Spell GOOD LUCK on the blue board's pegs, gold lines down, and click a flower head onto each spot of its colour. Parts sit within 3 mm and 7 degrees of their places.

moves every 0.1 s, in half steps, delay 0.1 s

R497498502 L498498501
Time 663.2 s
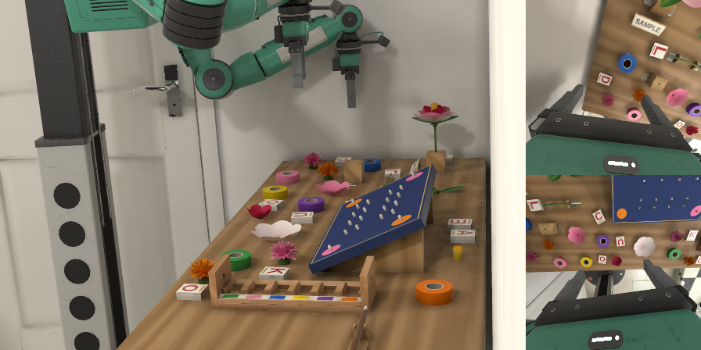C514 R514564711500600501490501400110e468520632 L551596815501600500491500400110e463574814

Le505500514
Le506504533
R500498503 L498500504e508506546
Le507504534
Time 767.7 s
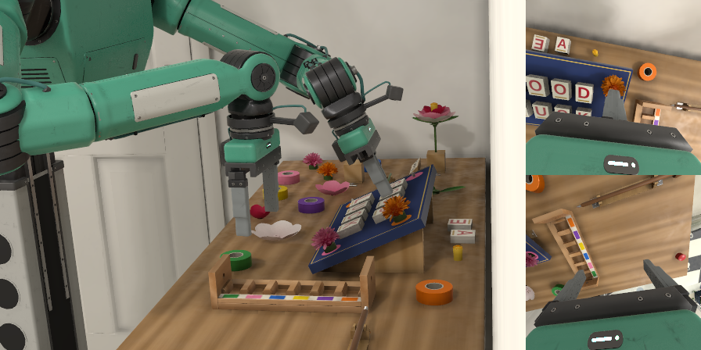C514 R490592561500600500466500406110e410541516 L546602619540591490475500403000e518559717

L502508503
L502508503
L502506503
L502506503
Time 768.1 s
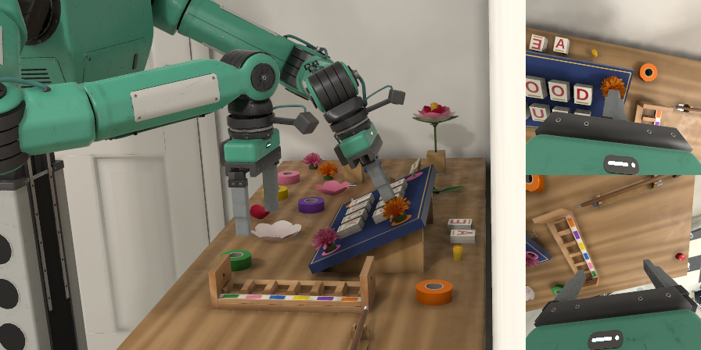C514 R490592561500600500466500406110e410540516 L547604619540591490475500403000e518560717

hold
hold
L496492505
L490478510500500500540
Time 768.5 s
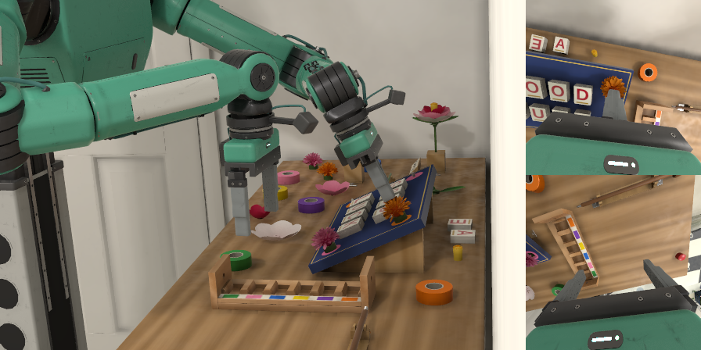C514 R490592561500600500466500406110e410541516 L547604619540591490475500403000e518560717

L485470530500500500540
L482472557500498500540
L483486593500496503538
L487498620499494506500e496500611
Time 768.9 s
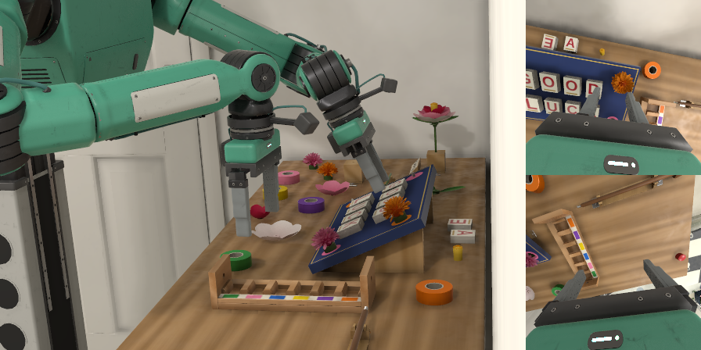C514 R490592561500600500466500406110e410541516 L544599627540591490476500403059e519559723

L489508636499492508500e488498624
L489510636498488511500e479496625
L489512636498486511500e470494624
L487512634498486511500e463486624
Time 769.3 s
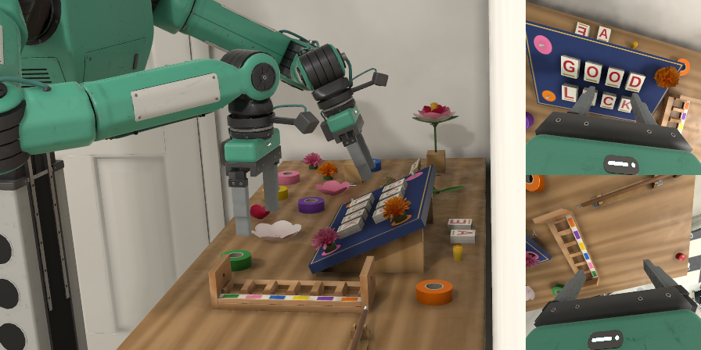C514 R490592561500600500466500406110e410541516 L542601654535593491483497402068e516559748

L489512636499486513500e458478623
L489512636499486513500e454470618
L489514636499486513500e449462615
L487514634499486513500
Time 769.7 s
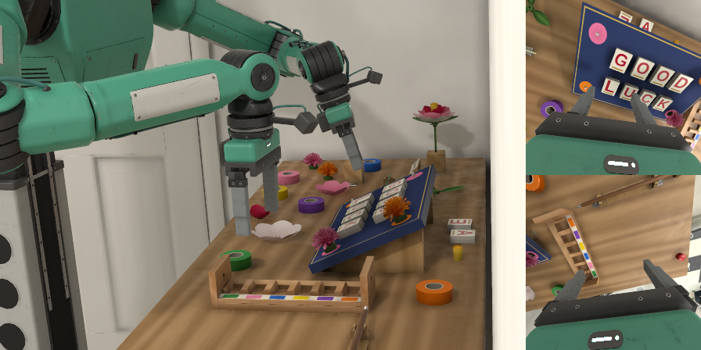C514 R490592561500600500466500406110e410540516 L539604682527596493493495400068e507555774

L487512634499486513500
L487510634501486512500
L487510634501486512500
L488510631500486510500
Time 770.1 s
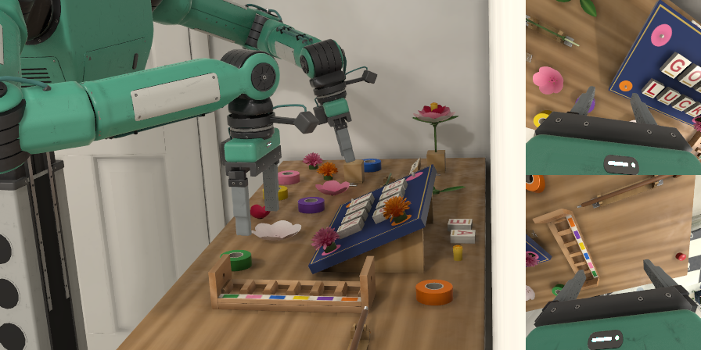C514 R490592561500600500466500406110e410540516 L537606711519598495503495400068e494544797

L489512633501486512500
L487512634501484512500
L487510634501484512500
L486510632503486510500
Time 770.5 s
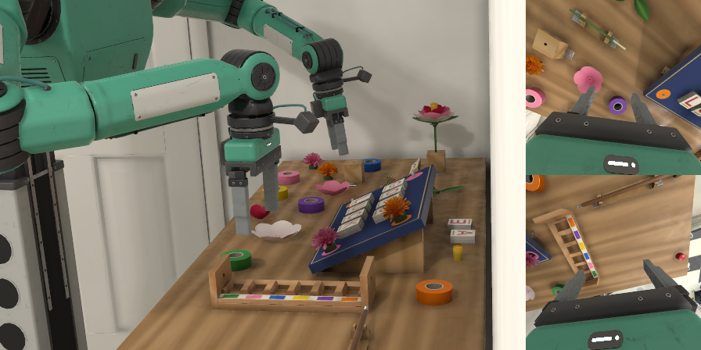C514 R490592561500600500466500406110e410540516 L535609739511599497515495401068e480527812

L488510631503486510500
L486512632503486510500
L487514634503488510500
L487522627503490508500
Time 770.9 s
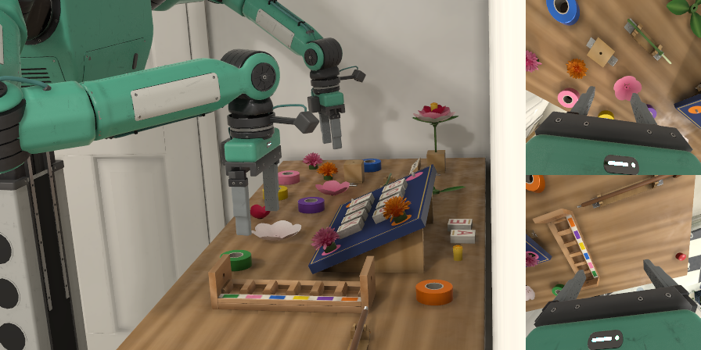C514 R490592561500600500466500406110e411541516 L532612767504600499525498403068e470511819

L489540609
L492554582501496502500
L495552545501498502500
L497540517
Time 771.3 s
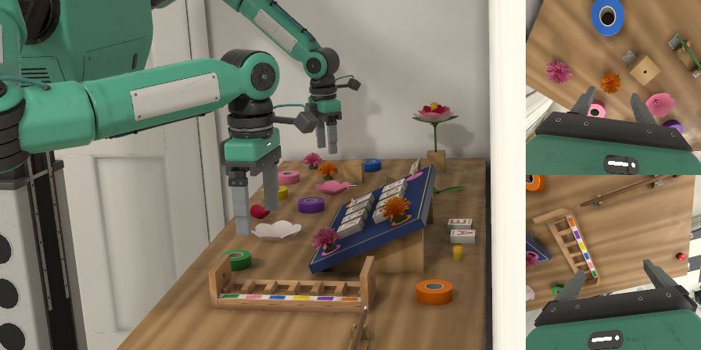C514 R490591561500600500466500406110e411541516 L531621788500600500529500404068e467506820

L498520501
L497504500
hold
hold
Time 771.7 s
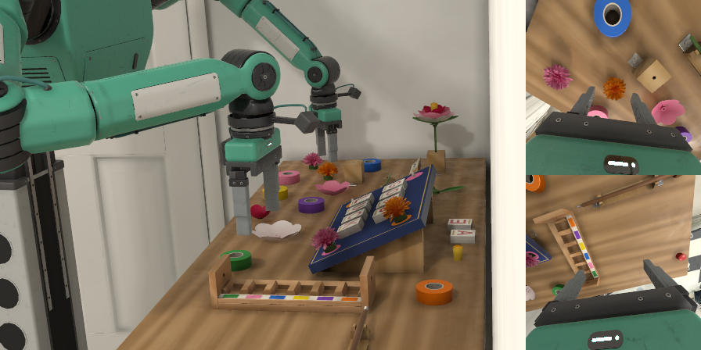C514 R490592561500600500466500406110e411541516 L531625788500600500529500404068e468509820

hold
hold
L500498497
L499498496
hold
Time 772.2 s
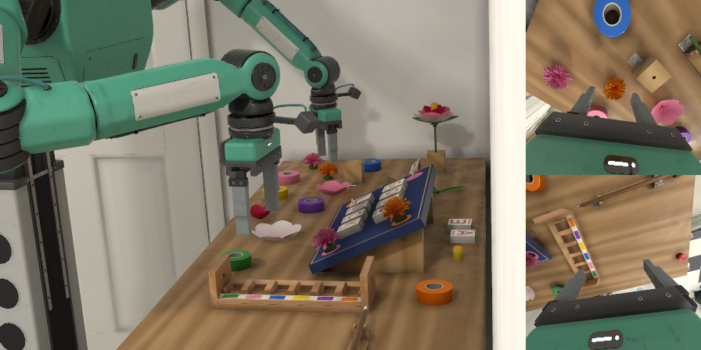C514 R490592561500600500466500406110e411541516 L531625788500600500529500404068e468509820

hold
hold
L496514498
L494530495
L494542495498500501500
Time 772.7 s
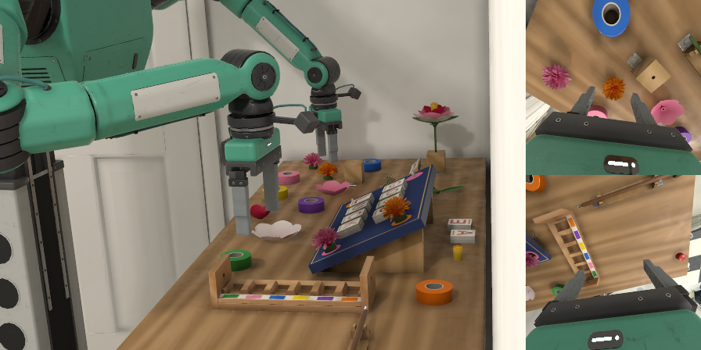C514 R490592561500600500466500406110e411541516 L531626788500600500529500404068e468510819

L496542498
L497532500
L497518500
L497508500
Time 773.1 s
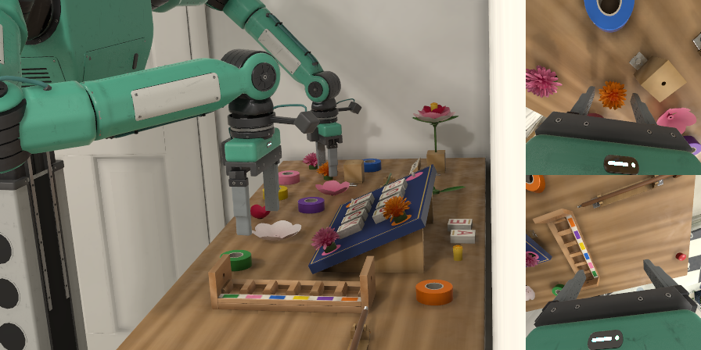C514 R491592561500600500466500406110e411541516 L530635787500600500529500404068e471516818

hold
hold
L497496500500500500478
hold
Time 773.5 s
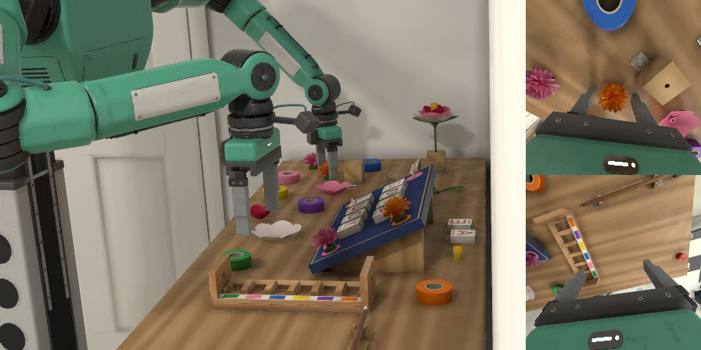C514 R490592561500600500466500406110e411541516 L530636787500600500529500404068e471517818

hold
hold
hold
hold
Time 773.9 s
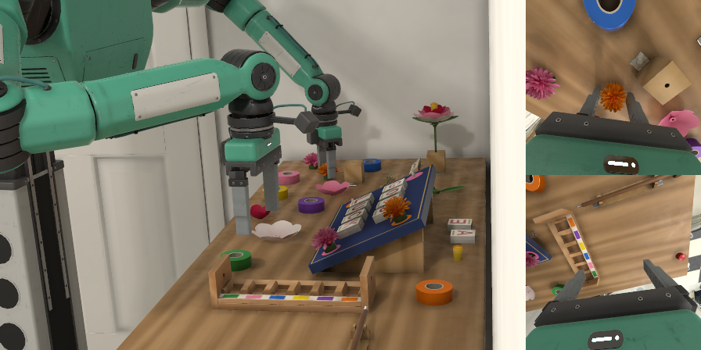C514 R490592561500600500466500406110e411541516 L530636787500600500529500404049e471516818

hold
hold
L497498500502500499503
hold
L497498500500500500500
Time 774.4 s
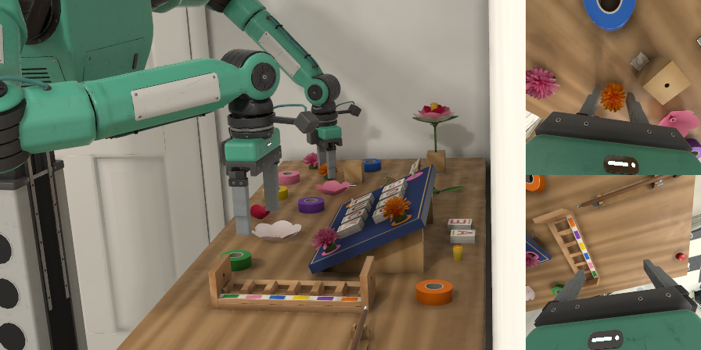C514 R490592561500600500466500406110e411541516 L530636787500600500529500404049e471516818

hold
L500498500
hold
hold
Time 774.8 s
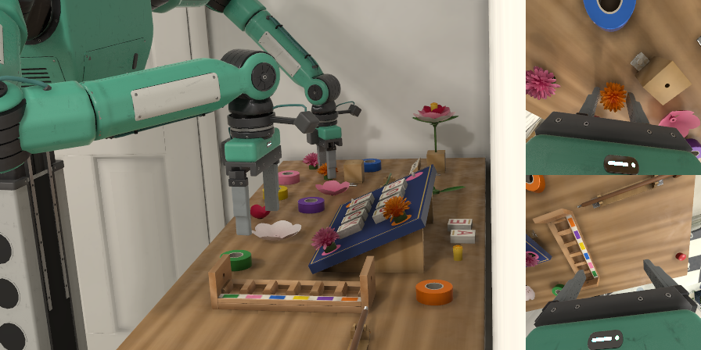C514 R490592561500600500466500406110e411541516 L530636787500600500529500404050e471516818

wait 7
L497484500
L498464497
L499434491
L498414480499504496500
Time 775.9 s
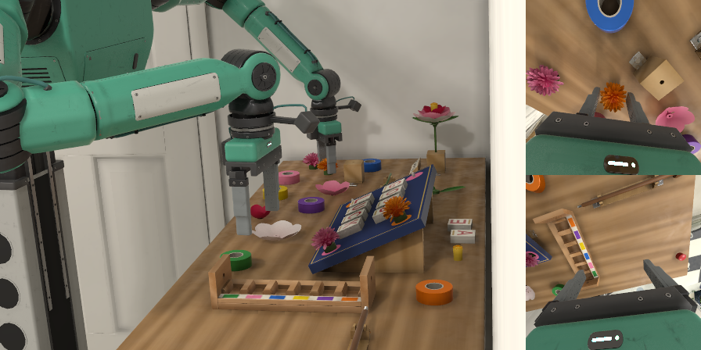C514 R491592561500600500466500406110e411541516 L530633787500600500529500404050e470514819

L498412450499510491500
L498428418496516488500
L498454391497520485500
L498478376497522482500
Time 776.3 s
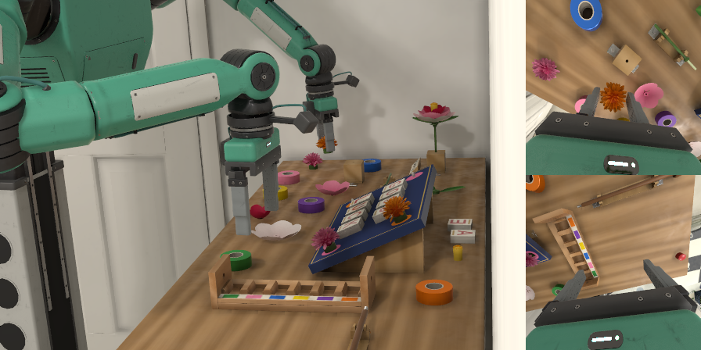C514 R490592561500600500466500406110e411541516 L530615775507600498521497402050e467505820

L498492369499524481500
L498496369499524481500
L498498369499524481500
L498498369501524480500e547582469
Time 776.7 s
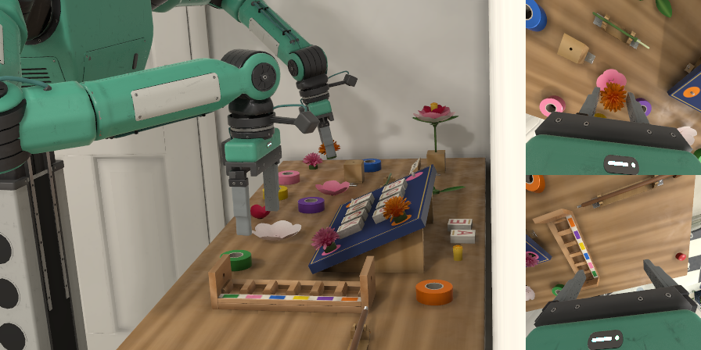C514 R490592561500600500466500406110e411541516 L530614748519598495503495400050e471515818

L497496367501524480500e555586456
L498494369501522480500
L496500370502522479500
L500506372503520480500
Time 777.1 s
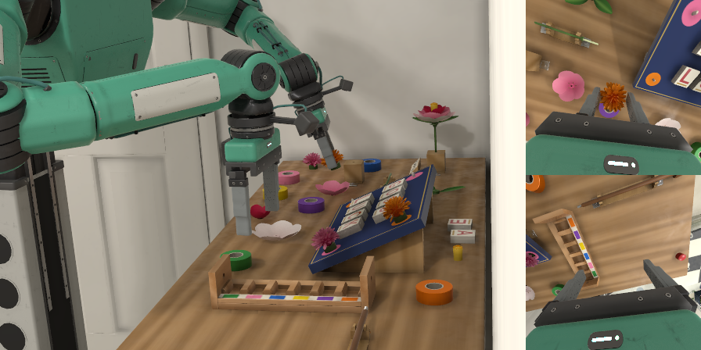C514 R490592561500600500466500406110e411541516 L530613720532594492486496401050e481532810

L507520389502516486500
L513534415501510492500
L514538451
R497498502 L511532480
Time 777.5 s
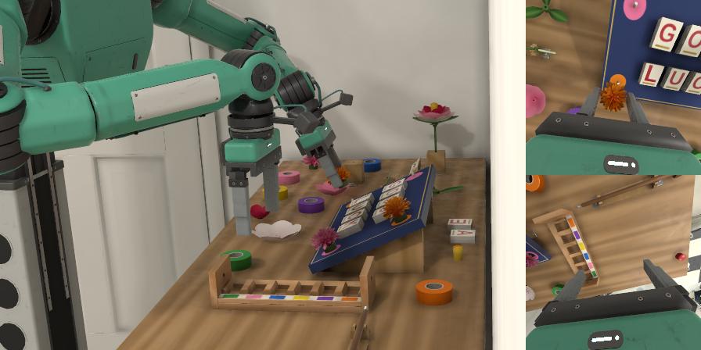C514 R490592561500600500466500406110e411541516 L532617700540591490476500403050e491552795

L505518497
hold
L498498501
hold
hold
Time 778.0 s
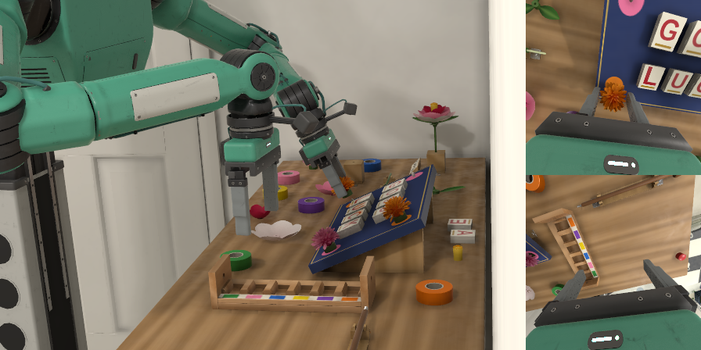C514 R490592561500600500466500406110e410541516 L534622697540591490476500403050e491555792

hold
hold
L498498504
hold
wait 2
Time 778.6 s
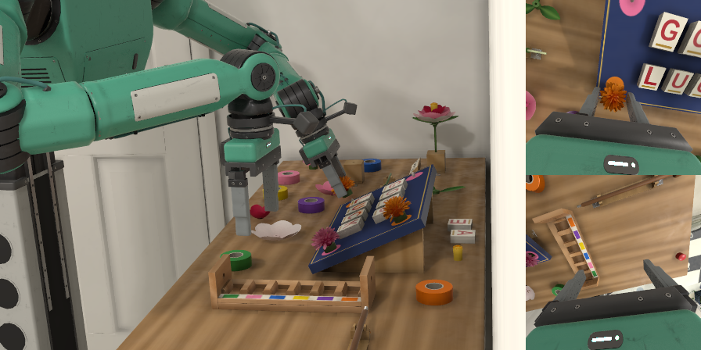C514 R490592561500600500466500406110e410541516 L534622698540591490476500403050e491555793

L502504496
L507508493e511502487
L510508493e512502489
L510506497
L507506500
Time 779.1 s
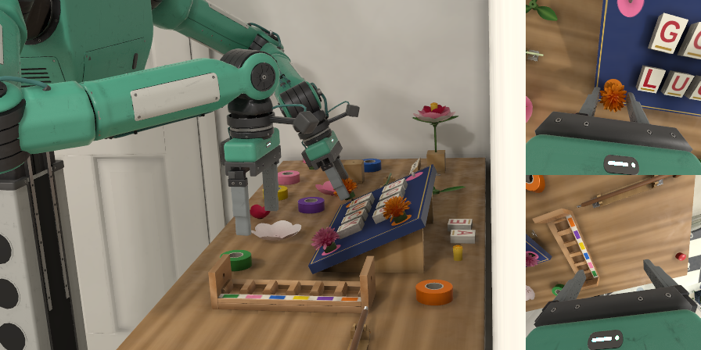C514 R490592561500600500466500406110e410541516 L535623697540591490476500403050e493555791

L504504499
L502506499500500500497
L500508500500500500509
L498504501500500500490
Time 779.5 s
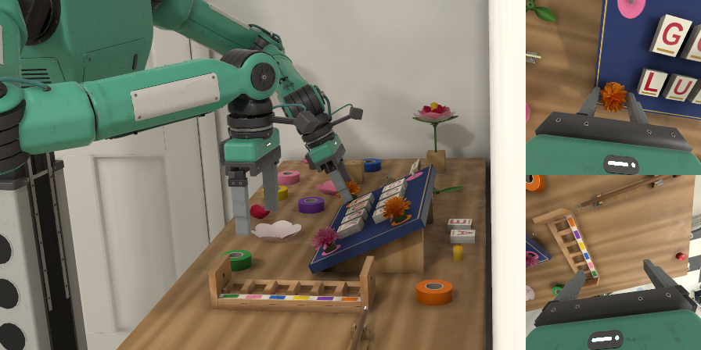C514 R490592561500600500466500406110e410541516 L537625696540591490476500403050e493556791

L497500500
hold
L497500500500500500505
hold
